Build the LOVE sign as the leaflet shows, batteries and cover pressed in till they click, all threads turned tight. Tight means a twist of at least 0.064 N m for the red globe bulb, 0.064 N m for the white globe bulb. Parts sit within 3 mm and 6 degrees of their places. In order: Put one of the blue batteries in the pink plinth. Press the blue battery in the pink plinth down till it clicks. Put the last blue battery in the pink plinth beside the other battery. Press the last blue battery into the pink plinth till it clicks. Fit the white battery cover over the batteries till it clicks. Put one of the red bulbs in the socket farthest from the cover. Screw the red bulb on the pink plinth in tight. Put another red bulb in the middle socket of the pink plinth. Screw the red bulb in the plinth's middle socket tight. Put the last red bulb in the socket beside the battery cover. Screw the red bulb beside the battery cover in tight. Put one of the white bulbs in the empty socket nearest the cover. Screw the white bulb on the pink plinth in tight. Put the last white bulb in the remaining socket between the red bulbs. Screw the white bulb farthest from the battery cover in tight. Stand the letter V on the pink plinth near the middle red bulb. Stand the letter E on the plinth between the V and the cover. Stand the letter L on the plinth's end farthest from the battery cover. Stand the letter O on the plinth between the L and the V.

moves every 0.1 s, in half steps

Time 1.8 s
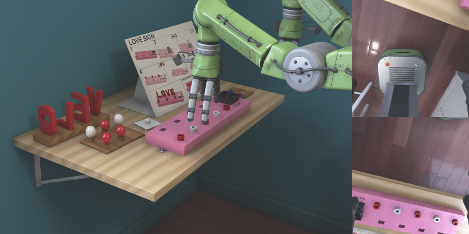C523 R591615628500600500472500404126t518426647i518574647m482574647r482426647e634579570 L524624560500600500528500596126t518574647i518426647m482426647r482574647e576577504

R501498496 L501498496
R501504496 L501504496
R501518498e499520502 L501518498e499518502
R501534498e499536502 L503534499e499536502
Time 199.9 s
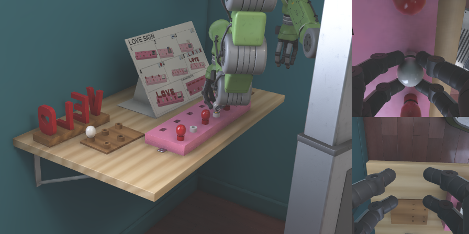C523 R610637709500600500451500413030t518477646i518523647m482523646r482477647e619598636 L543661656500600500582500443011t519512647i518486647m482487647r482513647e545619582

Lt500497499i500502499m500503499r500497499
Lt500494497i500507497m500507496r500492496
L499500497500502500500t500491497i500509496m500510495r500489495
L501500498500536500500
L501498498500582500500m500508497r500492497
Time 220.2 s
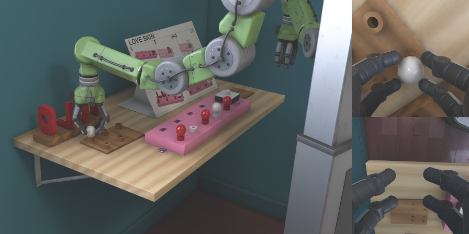C523 R610637709500600500451500413030t518477646i518523647m482523646r482477647e619598636 L440668613500600500402500480022t518519647i518481647m482481647r482519647e506607574

hold
L501498498
hold
Lt500497500i500503500m500503500r500497500
Lt500495500i500505500m500505500r500495500
Lt500495500i500505500m500505500
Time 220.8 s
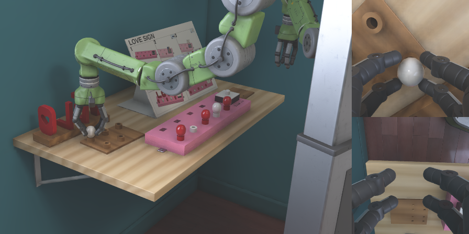C523 R610637709500600500451500413030t518477646i518523647m482523646r482477647e619598636 L440668613500600500402500480018t518517647i518483647m482483647r482517647e506607573

Lt500495500i500505500m500505500r500495500
Lt500495500i500505500m500505500r500495500
Lt500495500i500506500m500506500r500495500
Lt500499499i500503499m500503499r500497499
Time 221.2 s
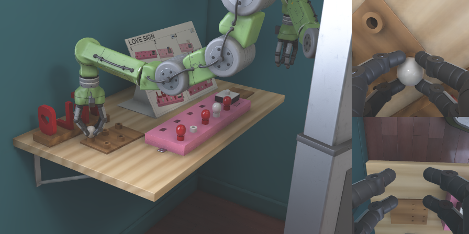C523 R610637709500600500451500413030t518477646i518523647m482523646r482477647e619598636 L440668613500600500402500480008t519512647i518487647m482487647r482513647e506607573

Lt500496498i500507497m500507497r500493497
L501498498t500494497i500510495m500510495r500490495
L501484498
L506470500500496500500t500493497i500509496
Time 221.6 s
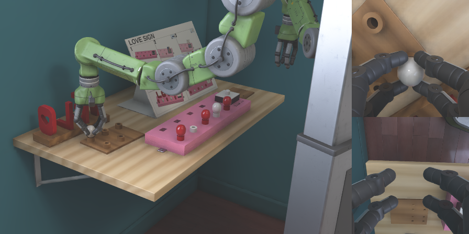C523 R610637709500600500451500413030t518477646i518523647m482523646r482477647e619598636 L440667613500600500402500480006t519511646i518489646m482491645r482510645e506607573

L529464502500474500500m500506498r500493498
L555462506500448500500i500510496m500507497r500492497
L583466510500422500500
L601472514500402500500
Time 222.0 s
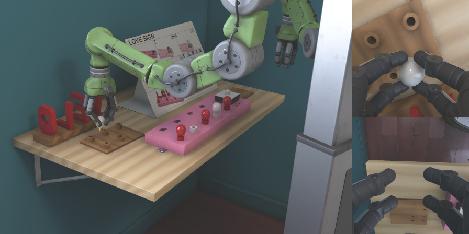C523 R610637709500600500451500413030t518477646i518523647m482523646r482477647e619598636 L450660614499600500415499447005t519511646i518489646m482492645r482510645e514609571

L610480513499394497500
L612484513499392497500
L611488515501392498500
L611488515501390498500
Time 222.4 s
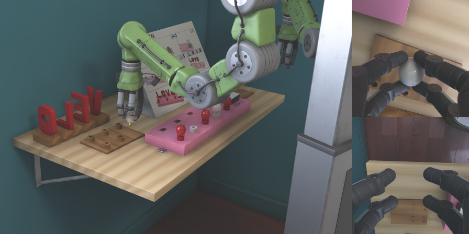C523 R610637709500600500451500413030t518477646i518523647m482523646r482477647e619598636 L474656617499600500479500402005t520511646i518489646m482492645r482510645e529615566

L612490513501390498500e553504474
L612490513501392498500
L612490513501392498500
L612494513501392498500
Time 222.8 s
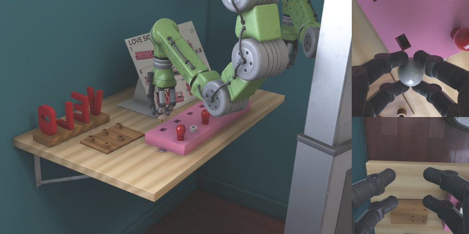C523 R610637709500600500451500413030t518477646i518523647m482523646r482477647e619598636 L498653620499600500556500417005t520511646i518489646m482492645r482510645e539617560

L607496514501396498500
L598498511501404498500
L578502508501424498500
L556508504501446498500
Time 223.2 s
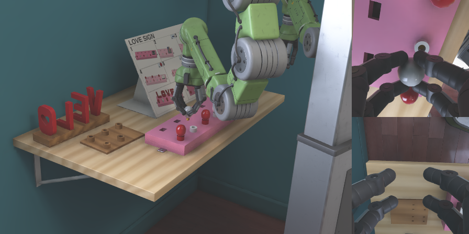C523 R610637709500600500451500413030t518477646i518523647m482523646r482477647e619598636 L518653623499600500596501472005t520511646i518489646m482492645r482510645e544618556

L527508501501472498500
L508502501
hold
hold
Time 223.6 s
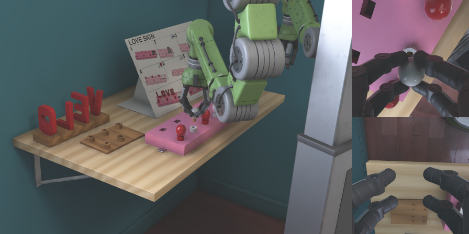C523 R610637709500600500451500413030t518477646i518523647m482523646r482477647e619598636 L522654623500600500599500484005t520511646i518489646m482492645r482510645e545619555

hold
hold
L499500496
hold
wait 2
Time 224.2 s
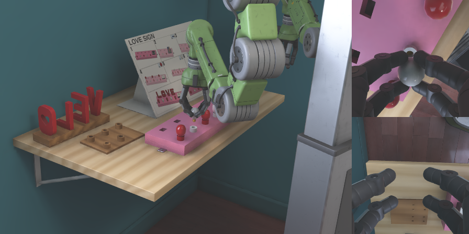C523 R610637709500600500451500413030t518477646i518523647m482523646r482477647e619598636 L522654623500600500599500484005t520511646i518489646m482492645r482510645e545619555

L498512499
L497524501
L498524499
L501518498
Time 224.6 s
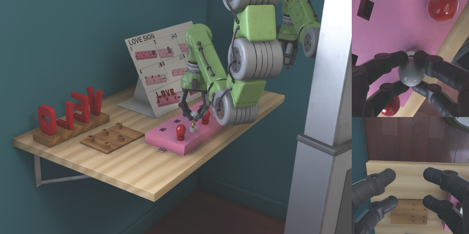C523 R610637709500600500451500413030t518477646i518523647m482523646r482477647e619598636 L521658623500600500599500484005t520511646i518489646m482492645r482510645e545622555

L501516498
L501514498500508500500e500514500
L501508498500548500500
L501504498500592500500
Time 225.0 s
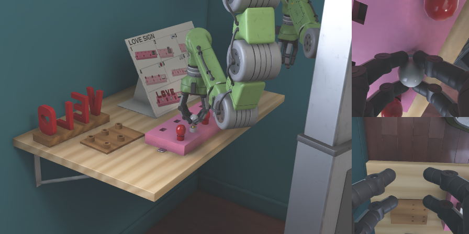C523 R610637709500600500451500413030t518477646i518523647m482523646r482477647e619598636 L521660623500600500595500469004t520510646i518490646m482492645r482510645e545624555

L501504498500612500500
L501504498500618500500
L501504498498620499500
L501504496498618499500
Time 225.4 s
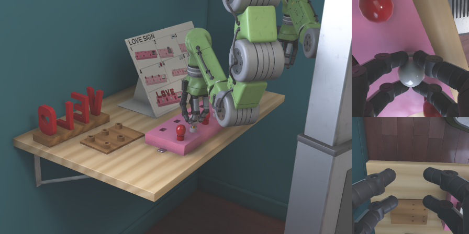C523 R610637709500600500451500413030t518477646i518523647m482523646r482477647e619598636 L521661624500600500540500408004t520510646i518490646m482492645r482510645e545621554

L501504496500618500500
L501504496500618500500
L501504496498618499500
L499504496498618499500
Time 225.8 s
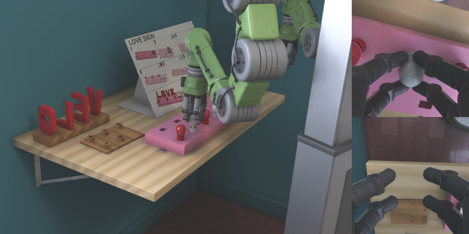C523 R610637709500600500451500413030t518477646i518523647m482523646r482477647e619598636 L522661624500600500455500410004t520510646i518490646m482492645r482510645e545619553

L499504496500618500500
L499504496500620500500
L499504496500620500500
L499504496500618500500
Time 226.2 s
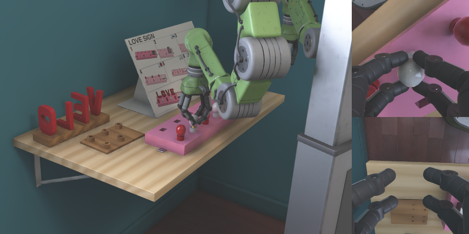C523 R610637709500600500451500413030t518477646i518523647m482523646r482477647e619598636 L522661624500600500403500477004t520510646i518490646m482492645r482510645e545616552

L499504496500618500500
L499504497500618500500
L499504497500618500500
L499504497500618500500
